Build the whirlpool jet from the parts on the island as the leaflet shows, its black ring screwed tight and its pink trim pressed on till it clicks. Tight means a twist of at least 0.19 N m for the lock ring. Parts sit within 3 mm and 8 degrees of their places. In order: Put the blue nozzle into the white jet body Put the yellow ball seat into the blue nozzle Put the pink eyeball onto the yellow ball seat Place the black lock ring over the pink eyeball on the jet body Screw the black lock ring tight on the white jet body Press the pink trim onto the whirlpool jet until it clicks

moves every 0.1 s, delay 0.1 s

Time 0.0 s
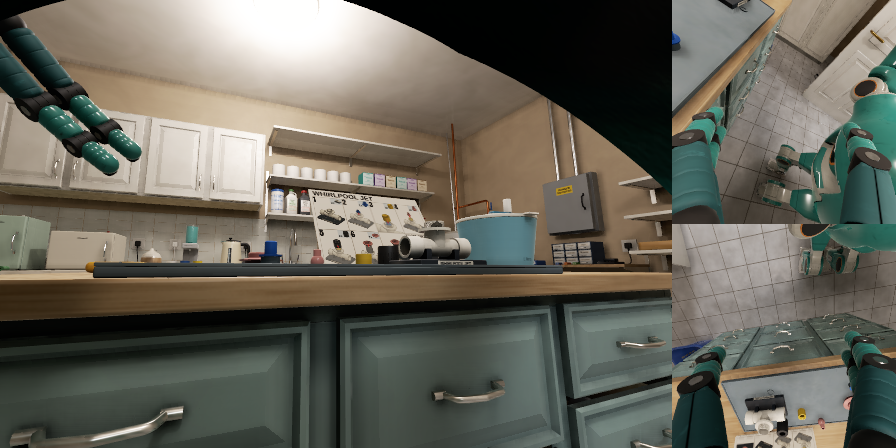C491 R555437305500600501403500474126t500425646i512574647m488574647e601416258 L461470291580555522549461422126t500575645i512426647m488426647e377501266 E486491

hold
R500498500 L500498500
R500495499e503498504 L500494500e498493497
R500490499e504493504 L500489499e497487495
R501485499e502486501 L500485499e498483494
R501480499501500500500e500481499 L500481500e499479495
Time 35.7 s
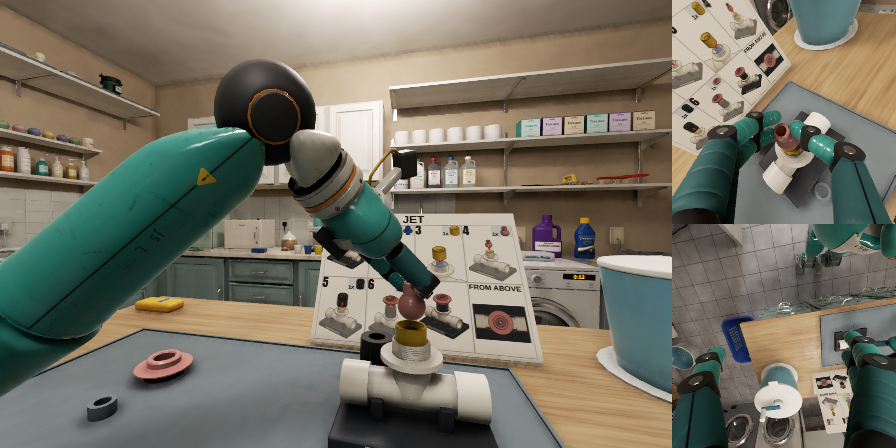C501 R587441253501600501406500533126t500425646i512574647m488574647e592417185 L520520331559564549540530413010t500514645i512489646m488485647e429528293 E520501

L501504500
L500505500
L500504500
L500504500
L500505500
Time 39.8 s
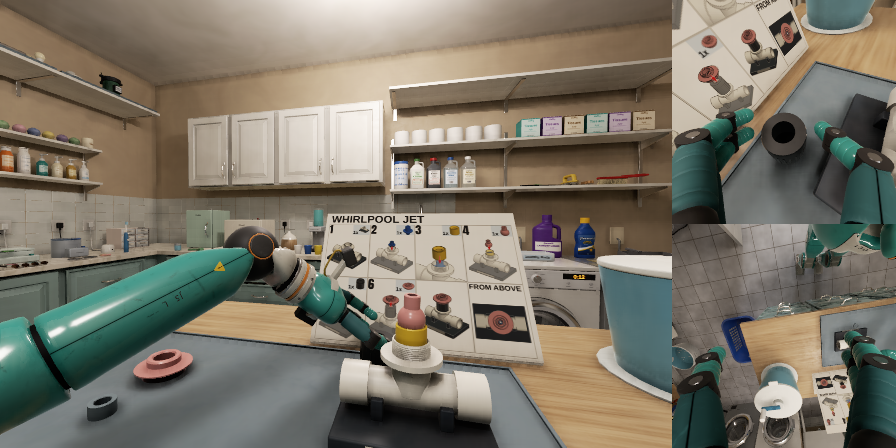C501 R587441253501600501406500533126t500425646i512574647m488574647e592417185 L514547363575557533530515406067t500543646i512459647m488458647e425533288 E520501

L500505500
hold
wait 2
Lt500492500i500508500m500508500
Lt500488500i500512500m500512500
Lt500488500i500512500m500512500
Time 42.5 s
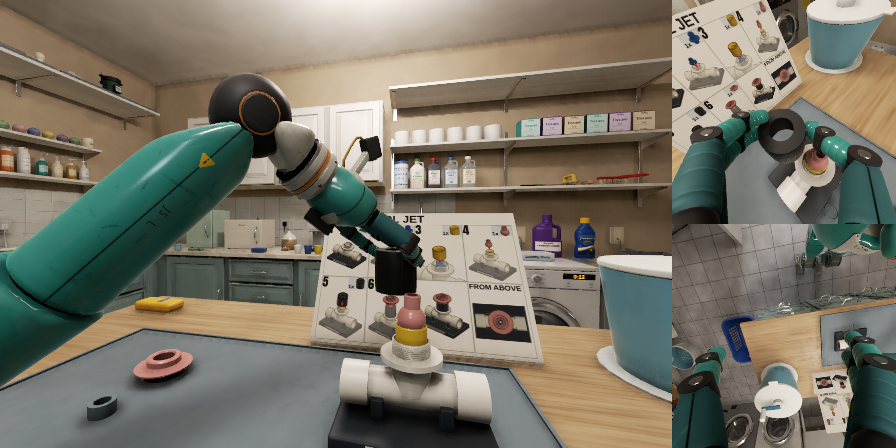C501 R587441253500600501406500533126t500425646i512574647m488574647e592417185 L518509339565557550551516415042t500531646i512475646m488467647e429527294 E520501

L505493476500496500500t500494499
L504501484t500495499m500509499
L502504491i500500499
hold
Lm500508499
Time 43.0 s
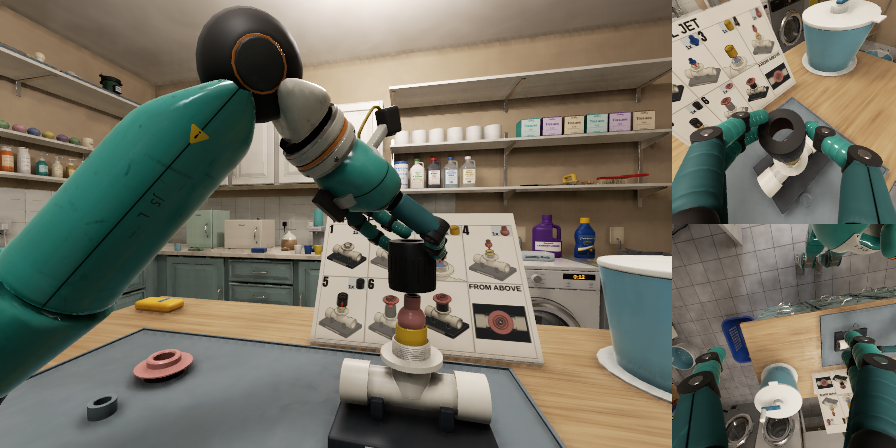C501 R587441253501600501406500533126t500425646i512574647m488574647e592417185 L520508331563557552554516417043t500531646i512475645m488467647e431528293 E520501

hold
Lt500493498i500501500m500510498
L501501500499500502500i500502500
L501504501497500505500t500492498m500511498
L501507501497500505500i500503500
L501509500
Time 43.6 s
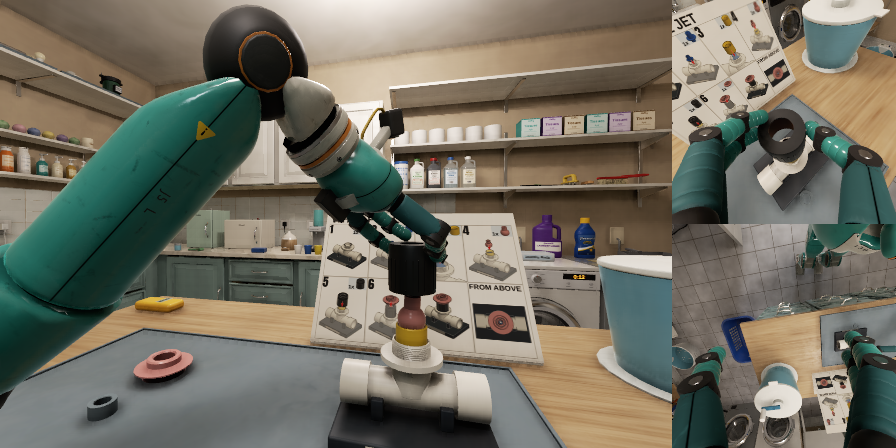C501 R587441253501600501406500533126t500425646i512574647m488574647e592417185 L520510332561561550553516417042t500530645i512475645m488467647e433526295 E520501

L500513500
L500518500e496512492
L500520500e496514490
L500520500i500502499m500510498
L500515500t500493499
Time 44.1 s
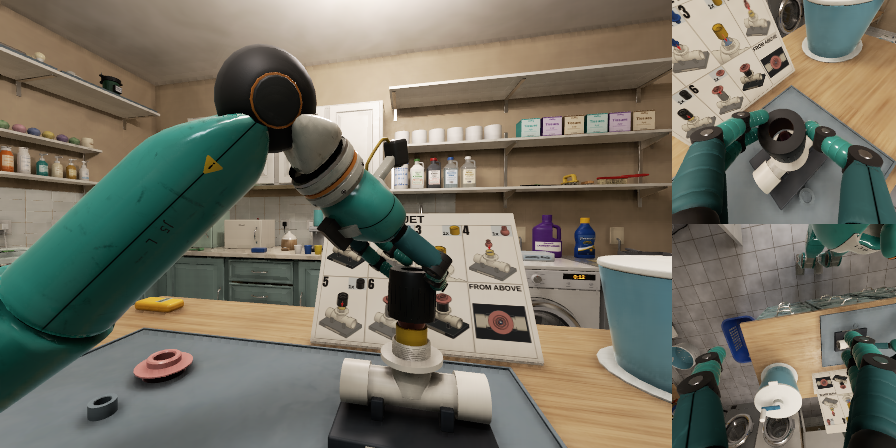C501 R587441253500600501406500533126t500425646i512574647m488574647e592417185 L520518332560562550553516417042t500530645i512476646m488467647e430532290 E520501

L500510500
L500505500
hold
hold
hold
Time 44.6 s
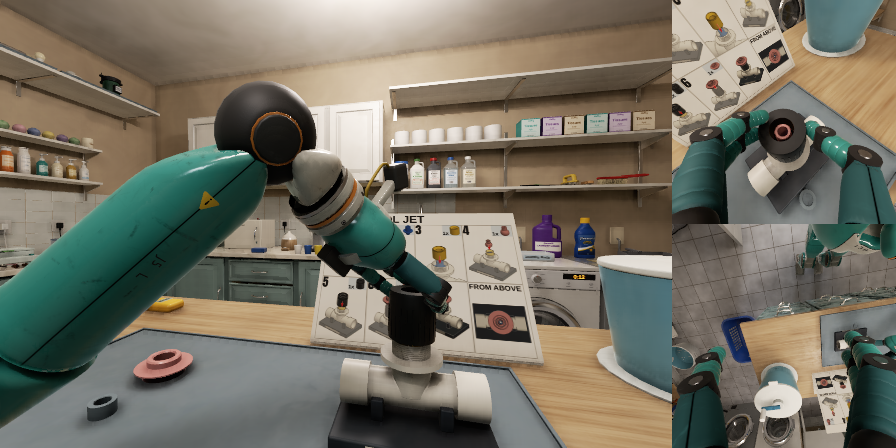C501 R587441253500600501406500533126t500425646i512574647m488574647e592417185 L520522332560562550553516417042t500531646i512476645m488467647e429533289 E520501

L499500499500500499500
L498501499501500497500i500501500
L498504500
L499505500
L500505500t500493499m500509499
L501505500
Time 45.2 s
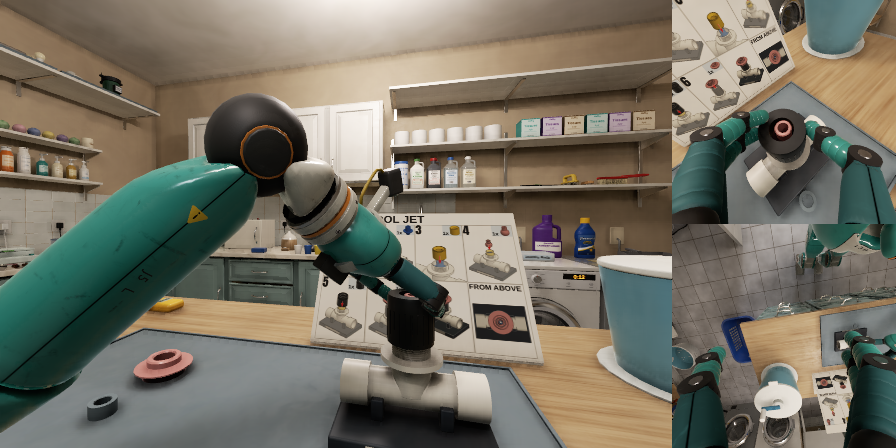C501 R587441253500600501406500533126t500425646i512574647m488574647e592417185 L520524331562560551553515417042t500531646i512476645m488467647e427535287 E520501

L500504500
L500503500t500494499m500508499
L500502500t500495499i500501500
Li500499501m500507499
Lt500495499
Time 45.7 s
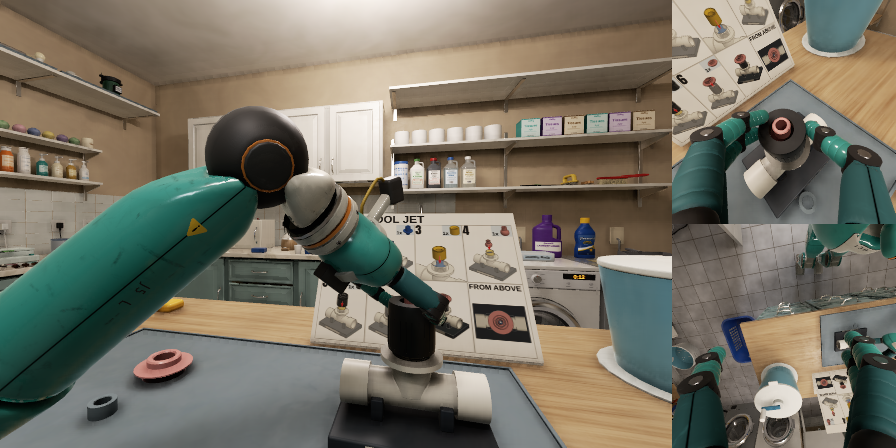C501 R587441253500600501406500533126t500425646i512574647m488574647e592417185 L520526331562560551553515417043t500531646i512475646m488467647e427536287 E520501

Lt500496499i500499500
Lt500497499m500505499
L500501500t500499500m500502500
Lt500501500m500499500
L500501500499500501500t500502500i500498500m500498500
L500501500498500503500t500503500i500496500m500497500
L500500501496500505500t500504500i500495500m500496500
L500500501493500507500t500511500i500482501m500489500
L501500502491500510500t500514500i500474501m500487500
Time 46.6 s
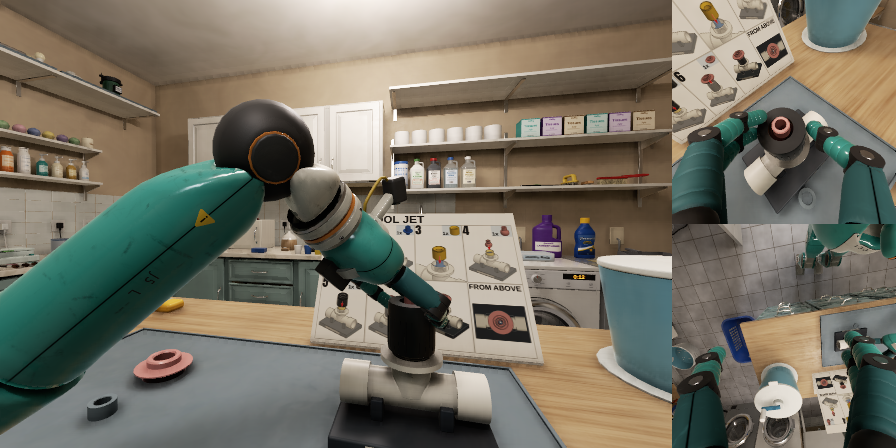C501 R587441253500600501406500533126t500425646i512574647m488574647e592417185 L520526331558566548552515416050t500535646i512473645m488463647e430532290 E520501

L501500502490500513500i500473500m500492500
L502498501489500513500i500490499m500496499e514468521
L502498501489500513500i500501500e510464521
L501498502489500513500e512464518
L501499501489500513500e514465515
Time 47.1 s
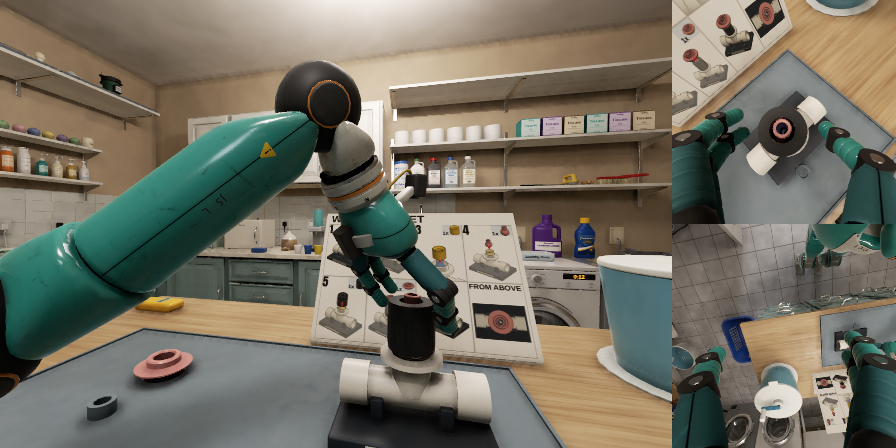C501 R587441253501600501406500533126t500425646i512574647m488574647e592417185 L520526332540586533549510414079t500548646i512450646m488453647e437515300 E520501

L501499501489500513500i500502500e515466512
L501499501489500513500e517467510
L501499501489500513500e518468508
L501500501489500513500e520469505
L501499501490500512500e520471503
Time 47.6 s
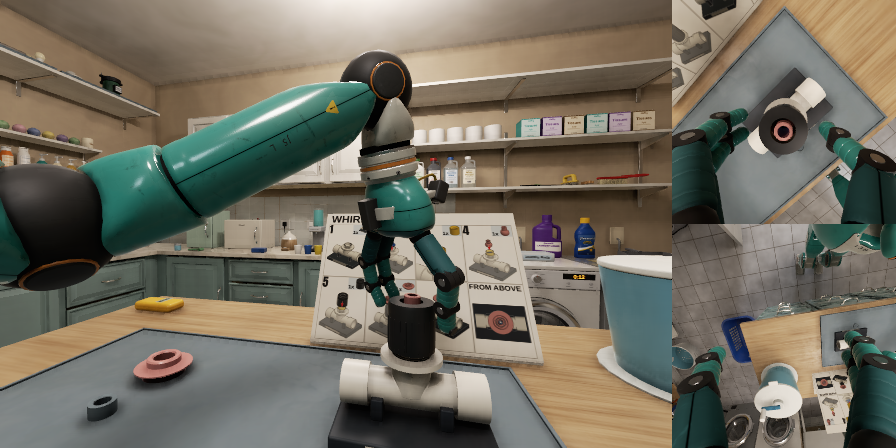C501 R587441253501600501406500533126t500425646i512574647m488574647e592417185 L520526332516598513548504412078t500548646i512453647m488453646e447497305 E520501

L501499501492500510500e518475501
L500501501494500508500
L501499501496497506500e511485500
L501500501497479503500e501479502
L500499501499460500500e494475503
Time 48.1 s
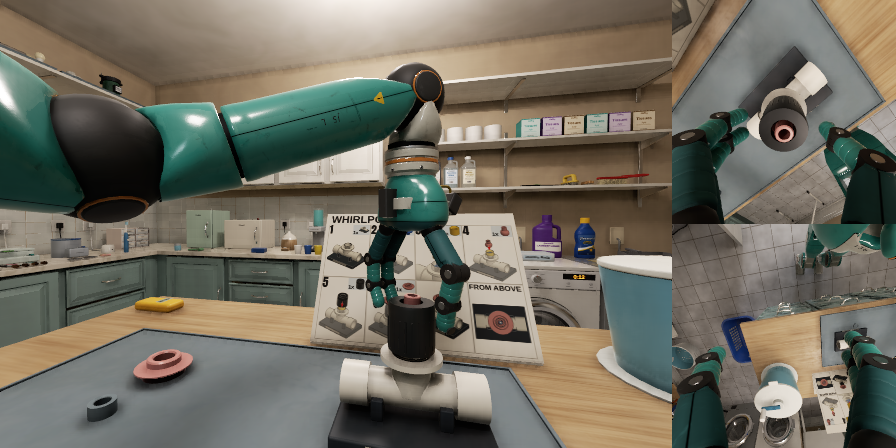C501 R587441253501600501406500533126t500425646i512574647m488574647e592417185 L520526332500600500553500415078t500548646i512453646m488453646e453486306 E520501

L499499501501452499500
L499500500501450499500
L500501499500450499500
L501500500500451499500e499494500
L501500500500451499500
